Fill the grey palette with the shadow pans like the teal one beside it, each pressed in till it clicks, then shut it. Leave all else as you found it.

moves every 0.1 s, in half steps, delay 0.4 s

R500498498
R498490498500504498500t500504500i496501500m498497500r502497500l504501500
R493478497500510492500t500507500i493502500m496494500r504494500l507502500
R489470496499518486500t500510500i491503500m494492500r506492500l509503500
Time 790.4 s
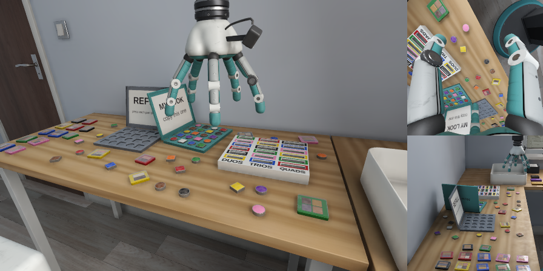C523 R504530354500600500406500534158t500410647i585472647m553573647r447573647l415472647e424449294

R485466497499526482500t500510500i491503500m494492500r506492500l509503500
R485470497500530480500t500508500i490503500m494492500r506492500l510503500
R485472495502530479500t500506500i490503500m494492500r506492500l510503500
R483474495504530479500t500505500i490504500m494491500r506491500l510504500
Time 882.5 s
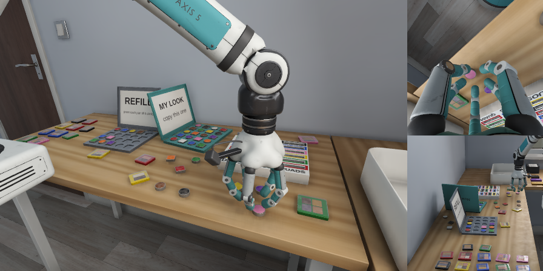C523 R525578339499600500545500590039t500473646i526491647m516522647r484522647l474492647e440459340

hold
hold
hold
R496498503
hold
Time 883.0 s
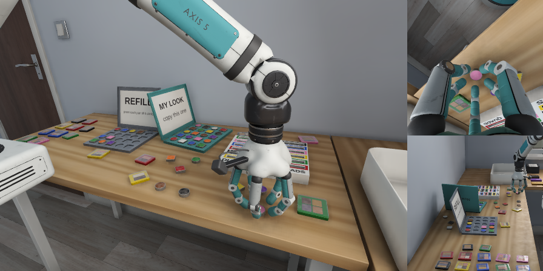C523 R526580339500600500545500590039t500473646i526491647m516522647r484522647l474492647e441460339

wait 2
R498504500t500503500i496501500m498497500r502497500l504501500
R496512503t500505500i495502500m497496500r503496500l505502500
R496518503i495502500m497496500r503496500l505502500
R498516500t500505500i495502500m497496500r503496500l506502500
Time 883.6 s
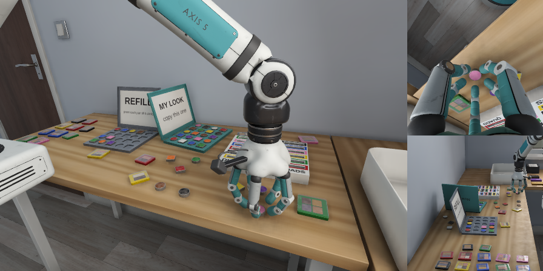C523 R525580339500600500545500590039t500473646i526491647m516522647r484522647l474492647e441460340

R498510498t500505500i495502500m497496500r503496500l506502500
Rt500505500i495502500m497496500r503496500l505502500
Rt500501500i498500499m499499499r501499499l502500499
Rt500503498i494501497m496495497r504495497l506502497
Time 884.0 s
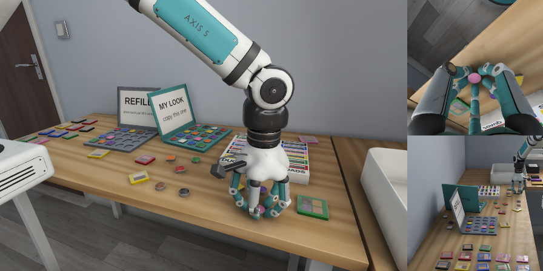C523 R525582339500600500545500590028t500478646i521493647m513518647r487518647l480493647e442461340

Rt500504497i493502496m495494496r504494496l508502496
R496506501m496494497
R496500501l507502497
R496492503
R489474508
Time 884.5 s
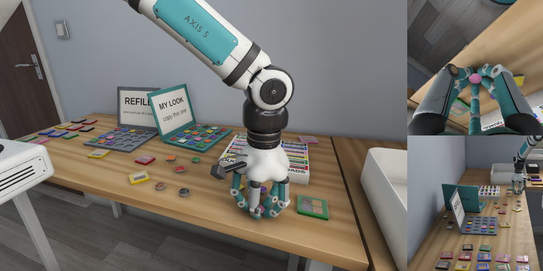C523 R525582339500600500545500590024t500480646i519494647m512516647r488516647l481494647e442461340

R477456517
R451450540
R429456563502500500500
R415474578502500498500
R410490583502500498500
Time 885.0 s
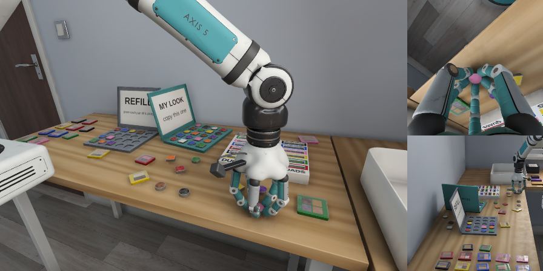C523 R524579340500600500545500590024t500480646i519494647m512516647r488516646l481494647e439458341

R409498585
R409498585504500499500
R409498585
R409498585
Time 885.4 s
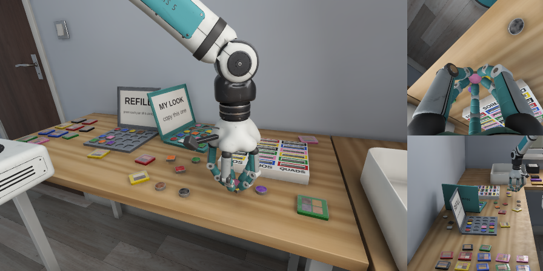C523 R509572354501600501545499589024t500480646i519494647m512516647r488516646l481494647e425447346

R411498585502498500500
R411500585504498499500
R411500585504500499500
R411498585
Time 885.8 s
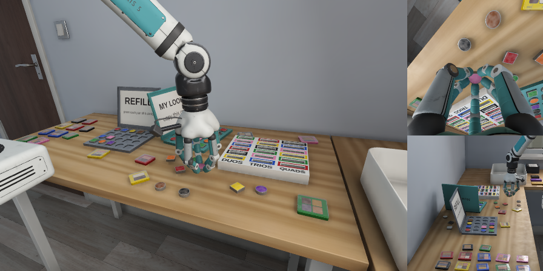C523 R490572373503600502545497589024t500480646i519494647m512516647r488516646l481494647e413441351

R411498585502500500500
R411498585504500499500
R411498585504500499500
R411498585504500499500
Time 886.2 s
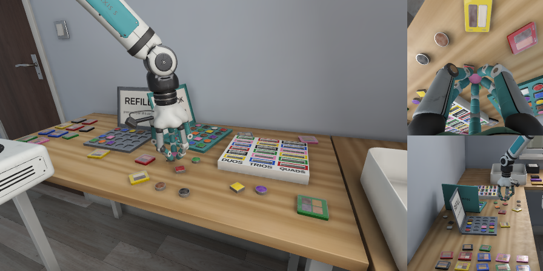C523 R470572391504600503544496590024t500480646i519494647m512516647r488516646l481494647e403438355

R411500587
R413498586504500499500
R416498590
R423498595504500499500
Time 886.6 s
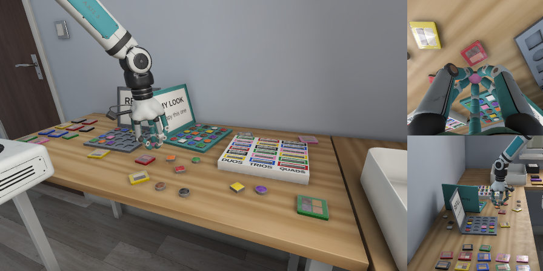C523 R451572410505600504544494589024t500480646i519494647m512516647r488516646l481494647e395437359

R449500602
R480500606504498499500
R524508593
R557518572504500499500
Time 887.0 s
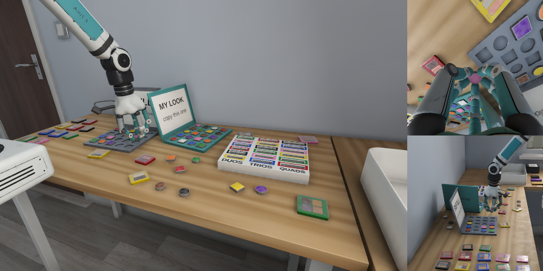C523 R432572429507600506544492589024t500480646i519494647m512516647r488516646l481494647e391437365

R557526544
R536528519
R517518505i494501497
hold
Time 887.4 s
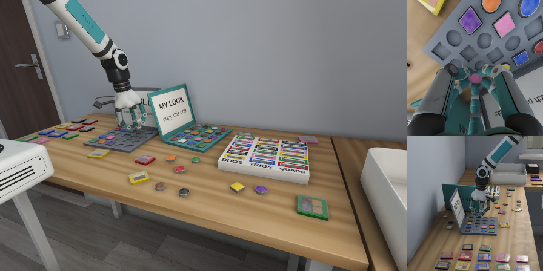C523 R431573449508599507544490589024t500480646i519494647m512516647r488516646l481494647e395444378

hold
hold
hold
R502498498
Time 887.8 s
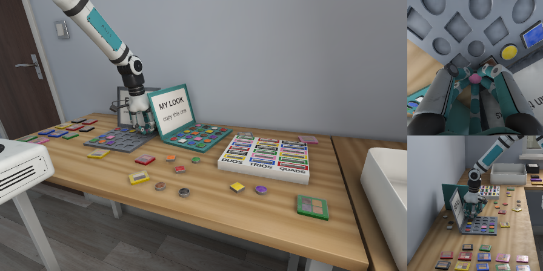C523 R438578454508599508544489589024t500480646i519494646m512516647r488516646l481494647e399447382

R503498495
hold
hold
hold
R502502498t500502499i497501499m498497499r502498499l504501498
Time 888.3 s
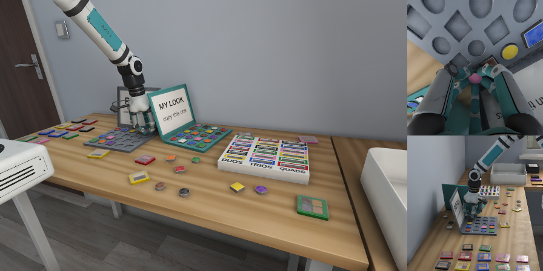C523 R438578454508599508544489589024t500480646i519494646m512516647r488516646l481494647e399447382

R502506498t500501500i499500500m500499500r500499500l501500500
Rt500499500i501500500m500501500r500501500l499500500
Rm500501500r499501500
R502496498t500499499i501500499m501501499l499500499
R502492498t500499500i501499500r499501500l499499500
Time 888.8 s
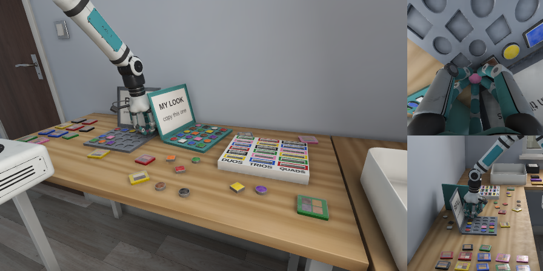C523 R438579454508599508544489589025t500480646i520494647m513516647r488516647l481494647e399447383

R500488500t500495500i505498500m503504500r497504500l495498500
R497484496t500494500i505498500m503505500r497505500l494498500
R483478485r497504500
R467474468498500500500t500498500
